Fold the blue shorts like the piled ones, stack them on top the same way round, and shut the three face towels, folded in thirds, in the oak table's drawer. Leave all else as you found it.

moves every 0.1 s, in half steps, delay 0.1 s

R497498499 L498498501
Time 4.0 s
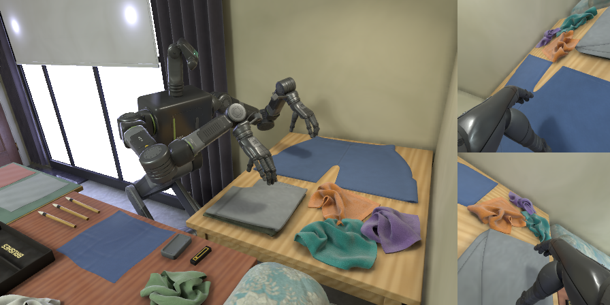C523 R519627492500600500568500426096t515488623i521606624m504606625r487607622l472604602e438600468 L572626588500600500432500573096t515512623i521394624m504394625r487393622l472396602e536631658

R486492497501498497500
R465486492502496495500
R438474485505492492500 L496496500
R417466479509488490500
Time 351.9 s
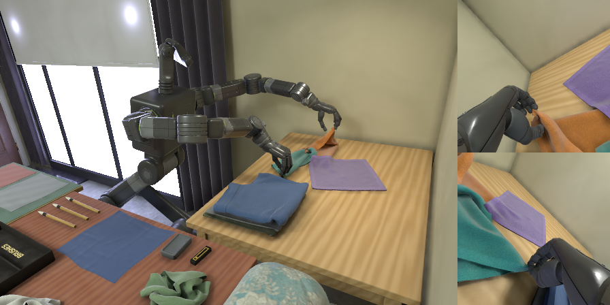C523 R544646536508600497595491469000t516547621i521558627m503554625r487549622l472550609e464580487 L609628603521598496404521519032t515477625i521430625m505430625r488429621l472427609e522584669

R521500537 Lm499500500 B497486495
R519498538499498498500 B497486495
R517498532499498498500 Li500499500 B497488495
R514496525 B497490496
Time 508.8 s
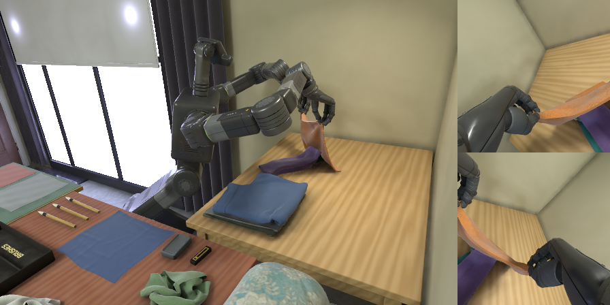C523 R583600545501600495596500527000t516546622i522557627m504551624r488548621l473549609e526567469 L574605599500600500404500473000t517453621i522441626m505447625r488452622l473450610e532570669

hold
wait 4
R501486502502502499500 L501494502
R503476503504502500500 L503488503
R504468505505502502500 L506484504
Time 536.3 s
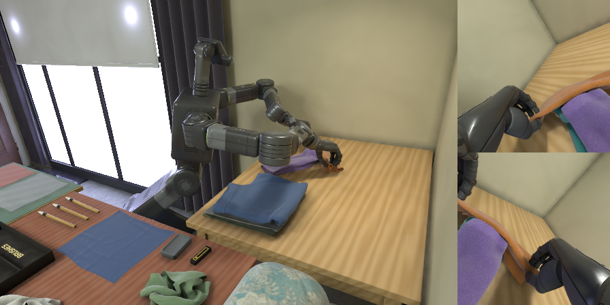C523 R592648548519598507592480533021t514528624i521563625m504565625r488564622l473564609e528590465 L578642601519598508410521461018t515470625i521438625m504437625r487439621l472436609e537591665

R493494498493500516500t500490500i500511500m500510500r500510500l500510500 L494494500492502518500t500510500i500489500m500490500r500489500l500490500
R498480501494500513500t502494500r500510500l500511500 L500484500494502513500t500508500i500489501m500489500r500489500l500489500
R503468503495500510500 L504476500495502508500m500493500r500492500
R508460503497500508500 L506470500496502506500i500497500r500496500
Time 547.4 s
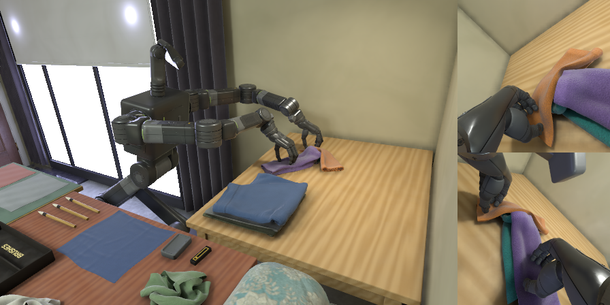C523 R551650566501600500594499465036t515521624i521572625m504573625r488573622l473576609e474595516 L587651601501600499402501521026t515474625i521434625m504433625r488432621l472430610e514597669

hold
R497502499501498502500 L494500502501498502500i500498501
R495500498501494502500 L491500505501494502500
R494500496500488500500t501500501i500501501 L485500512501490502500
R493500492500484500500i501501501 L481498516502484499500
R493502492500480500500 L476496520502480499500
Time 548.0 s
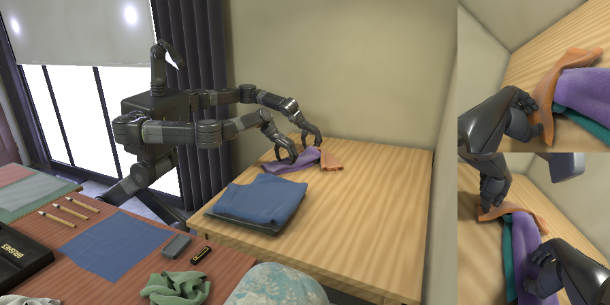C523 R551649566500600500595500468036t515522624i520573625m504572625r488573622l473576609e473595515 L586651602500600500402500518027t515474625i521432626m504433625r488432621l472430610e514597670

R490500491500480500500 L471496520500480500500
R490502491500480500500t499500500 L471498520500480500500
R490502491501480502500t499499500 L471498520500480500500
R493502492501480502500i500499499 L470498518500480500500i501500499
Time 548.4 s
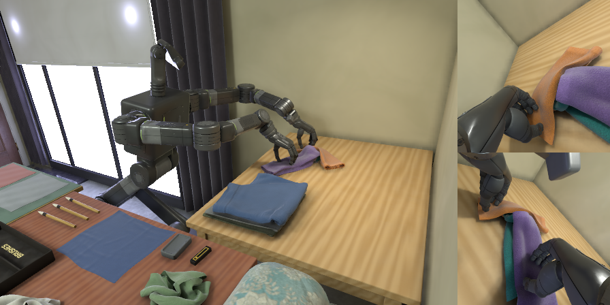C523 R550649565501600500598499482036t516522625i521573626m504572625r488573622l473576609e472595509 L581651606501600500400501503027t515474625i521432626m504433625r488432621l472430610e512597674

R493502492501480502500t498499500 L470498518501480502500i501501499
R492502490500480500500 L470498516501480502500i500501499
R490502491500480500500 L468496517500480500500
R492500490500480500500t499499500 L467496515500482500500
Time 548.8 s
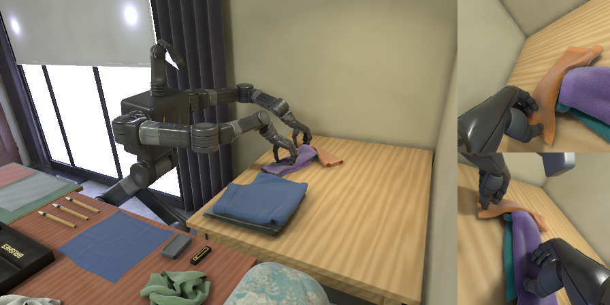C523 R549649564501600500600499495036t515522624i521573625m504572625r488573622l473576609e470595505 L575651610500600500401500490026t515474625i522433625m504433625r488432621l472430610e510597677

R493500492500480500500 L467498515500482500500
R493502492501480502500m500501500 L468498512500482500500i500500501
R493502492501482502500t499499500 L465498509500482500500
R493500492500482500500 L464496506500482500500e499494503
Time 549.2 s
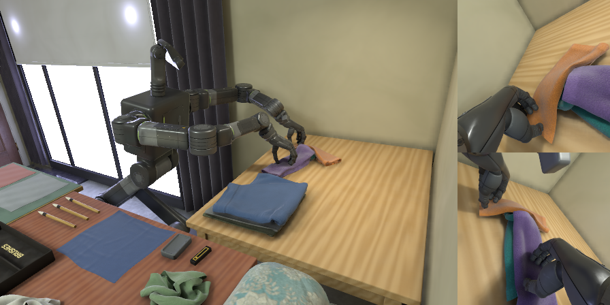C523 R548649563501600500600499507036t515522624i521573625m504572625r488573622l473576609e469596502 L570651613501600500402500479026t515474625i521433625m504433625r488432621l472430610e509597679

R491500493500482500500 L463498504501482502500
R491502493500482500500t499498500m499500501 L463498504501484502500
R493502492500482500500i499499501 L463498504501484502500
R493502492498482501500 L462498502500484500500
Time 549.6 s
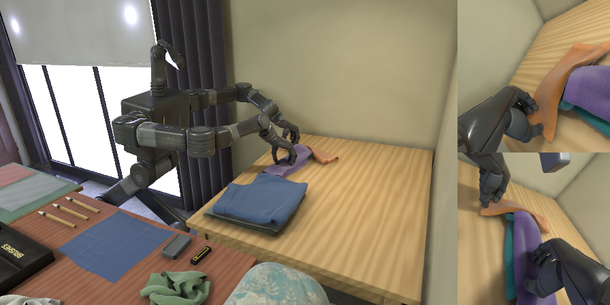C523 R547649562501600500598499518036t515521624i521573625m504573625r488573622l473576609e468596499 L563651614500600500405500468026t515474625i521433626m504433625r488432621l472430610e509596679

R493500492498484501500 L464498501500482500500i499500499
R493502492501486502500 L468498500502484499500
R493502494501488502500m501501500 L471498498502488499500
R496502495501490502500i501499499 L480498497500492500500
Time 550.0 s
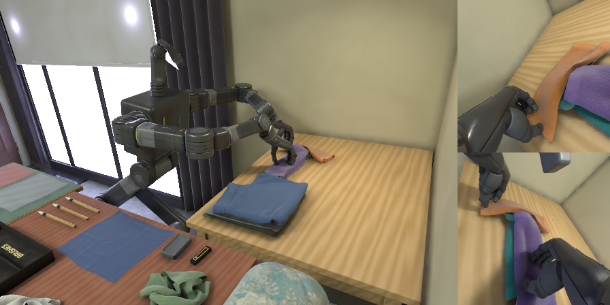C523 R547649561501600500596499529037t515521624i520573626m503572626r488573622l473576609e467597497 L557651614500600500409500457026t515474625i521433625m504433625r488432621l472430610e509597679

Rt500499500
R497502497 Li501501500
hold
hold
R495486498500502500500t499500500 L497480499500502500500t500501500i500499501m500499500l500499500
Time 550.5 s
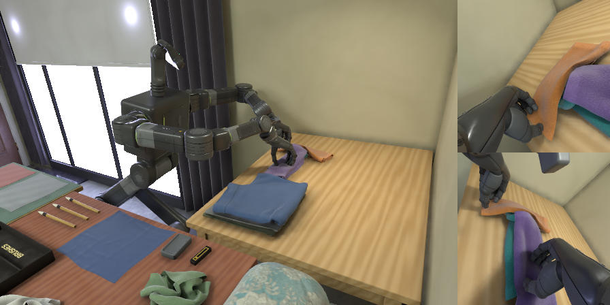C523 R546649560500600500595500533037t515521624i521572625m504572625r488573622l473576609e467597496 L555651614500600500411500454026t515474625i521433625m504433625r488432621l472430610e509597679

R495468498 L497462499500504500500t500502500i500497501m500498500r500498500l500498500
R495450498498506501500 L497444499502508499500i500498500m500498500
R495440498499508503500 L495440498501512497500
R487438488500512504500t501500500 L487442490502520495500t500502500i500498500m500498500r500498500l500498500
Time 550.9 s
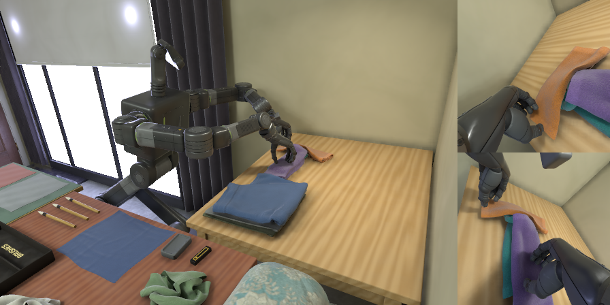C523 R546645560500600500595500531037t514521624i521572625m504573626r488573622l473576609e467594496 L555646614500600500410500457030t515475625i521431626m504431625r488430622l472428610e509595679

R476442473498516505500i500501500m500499500 L478450481503528490500e492480512
R462448459498518507500 L467460470505534490500t500503499i500497500m500497500r500497500l500497500
R455454451498520507500 L461466466504534488500t500501500i500499500m500499500r500499500l500499500
R454466447498518507500 L458476465502534489500t500503500i500498500m500497500r500498500l500497500
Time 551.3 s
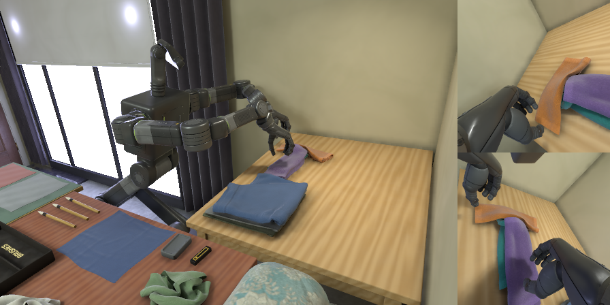C523 R541633555496600499598504520037t515521624i521573625m504572626r488573622l473576609e463585491 L551635610506600502403507475035t515478624i521428625m504428625r488428622l472426610e508591681

R454476447498516507500 L460484464501532487500i500498500r500498500
R454480449499514509500 L461490466499532487500t500503500i500497500r500497500
R454482449499514509500 L461494466499530486500m500499500l500499500
R454484447499514509500 L462494468499530486500t500502500i500498500m500498500r500498500l500498500
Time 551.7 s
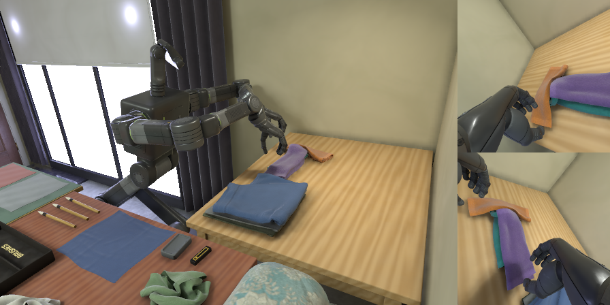C523 R533629546492600499599508510037t515521624i521573625m504572626r488573622l473576609e459583485 L544633604514599500401514494039t515480625i521426625m504426625r487425622l472424610e507592682

R453488445499512509500 L461496466499530486500
R450490444501512508500 L461494466499532486500t500502500i500498500m500498500r500498500l500498500
R451492446501512508500 L460496464498530484500m500498500l500498500
R458494452500510506500 L465498471499526486500e498500501
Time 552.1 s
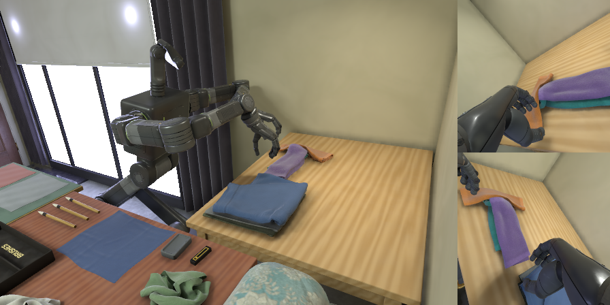C523 R523626534486599500599514501037t515521624i521573625m504572626r488573622l473576609e450581475 L537632597525597495405525516044t515482625i521424626m504424625r487423622l472421610e506593683

R466496462500508504500 L472498477500520489500
R481496478 L484498487
R490498491499502503500
hold
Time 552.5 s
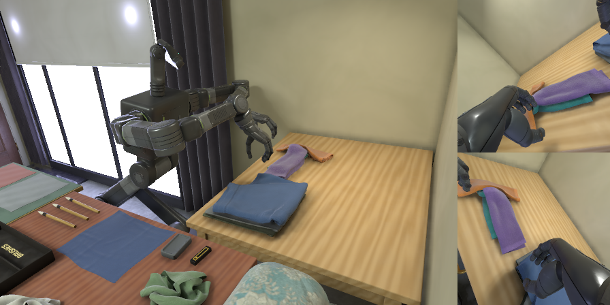C523 R518626528483599501599517496037t515521624i521573625m504572626r488573622l473576609e446581471 L533632593530595492409531527045t515483625i521423626m504422625r487422622l473420610e506593683

hold
hold
hold
B499500500
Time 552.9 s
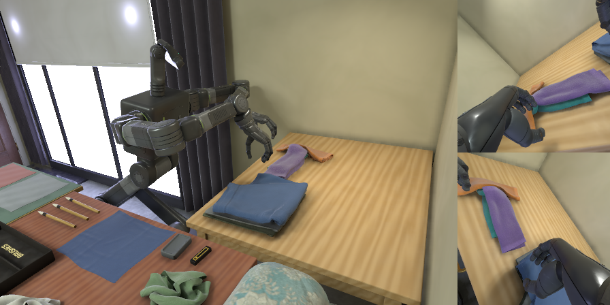C523 R518626528482598501598518496037t515521624i521573625m504572626r488573622l473576609e447580472 L533632593530595491409531527045t515483625i521423626m504422625r487422622l472420610e506593683

B497500500
B496500500
L496496500 B495501500
B494501500
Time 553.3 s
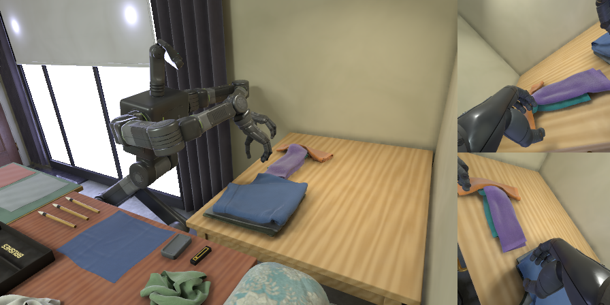C523 R516626529483598501598517496037t515521624i521573625m504572626r488573622l473576609e445580472 L531632594530595492409531527045t515483625i521423626m504422625r487422622l472420610e505593684

B493501499
B492501499
B491501499
B490501500
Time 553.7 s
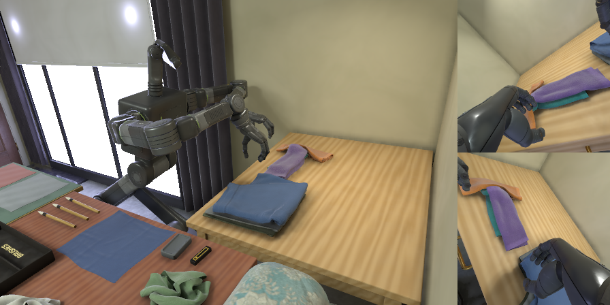C523 R514626530483598501598518496037t515521624i521573625m504572626r488573622l473576609e443580474 L529632595530595491409531527045t515483625i521423626m504422625r487422622l472420610e503593685

B489501500
B489501500
B489501499
B489501499
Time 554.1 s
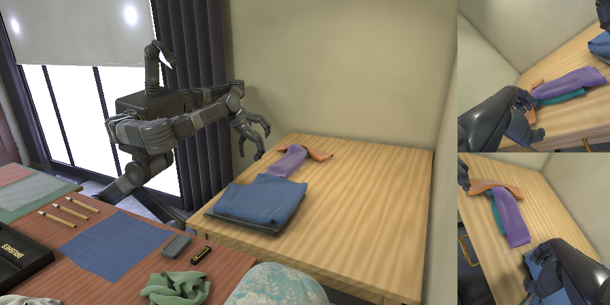C523 R509626533483598501598517496037t515521624i521573625m504572626r488573622l473576609e438580476 L525632598530595491409531527045t515483625i521423626m504422625r487422622l472420610e499593687

B489501499
B489501500
B490501500
B490501500
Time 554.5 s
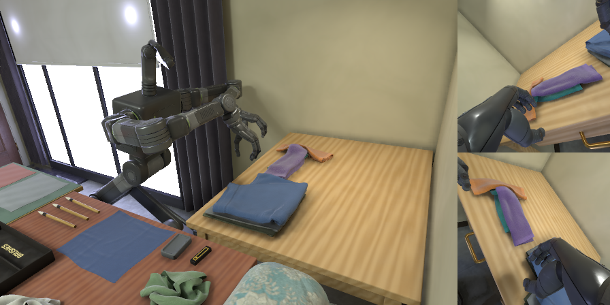C523 R506626535483598501598517495037t515521624i521573625m504572626r488573622l473576609e435580478 L521632599530595491409531527045t515483625i521423626m504422625r487422622l472420610e496593689

B491501499
B492501499
B493501500
B494501500
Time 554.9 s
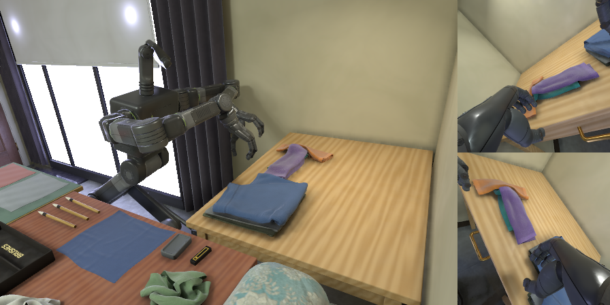C523 R503626536483598501598517495037t515521624i521573625m504572626r488573622l473576609e432580480 L518632601530595491409531527045t515483625i521423626m504422625r487422622l472420610e493593691

B495500500
B496500500
B497500500
hold
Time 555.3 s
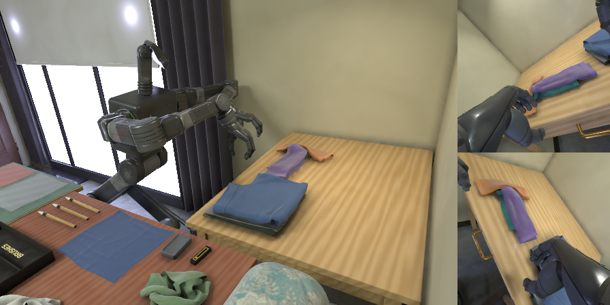C523 R501626537483598501598517495037t515521624i521573625m504572626r488573622l473576609e430580481 L517632602530595491409531527045t515483625i521423626m504422625r487422622l472420610e491593692

hold
hold
hold
hold
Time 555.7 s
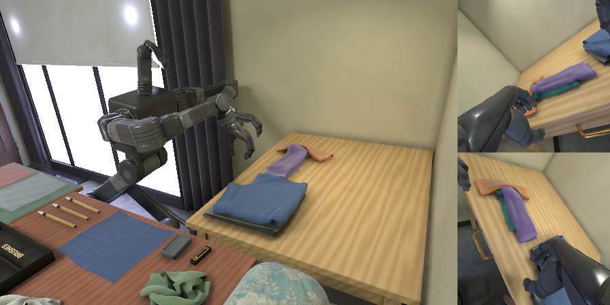C523 R501626537482598501598518495037t515521624i521573625m504572626r488573622l473576609e430580481 L516632602530595491409531527045t515483625i521423626m504422625r487422622l472420610e491593692

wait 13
L491508488500502500500t500499500i500501500r500502500l500502500
L482520477500506500500t501494499i499503499m500502499
L473536463501510502500t500499500i500502500m500502500l500500499
L467546459501512502500l500501500
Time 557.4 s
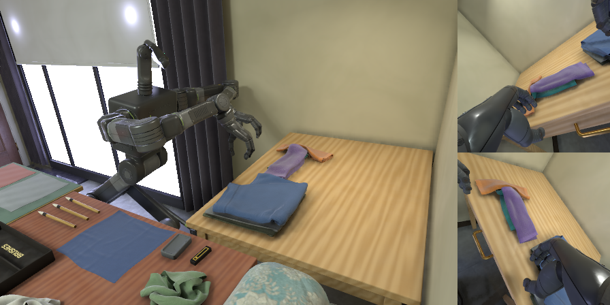C523 R501626537483598501598517495037t515521624i521573625m504572626r488573622l473576609e430580481 L515635599529595491410531530041t515480624i521425625m504423625r487424622l473422610e493595689

L464554458500514500500t500502500
L463558461498514494500
L464562463496514489500e515544466
L464566467492514484500e509550469
